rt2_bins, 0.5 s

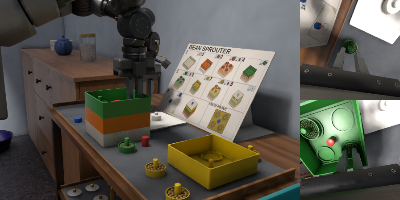R 471 -71 128, 0 0 -100, 100 0 0, 13. L 634 156 71, 0 0 -100, -97 -26 0, 25. Camera 99 -833 341, 47 85 -24, 88 -48 1

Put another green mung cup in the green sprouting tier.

0 127 128 137 128 128 128 196 128 128 128 128 128 128 196
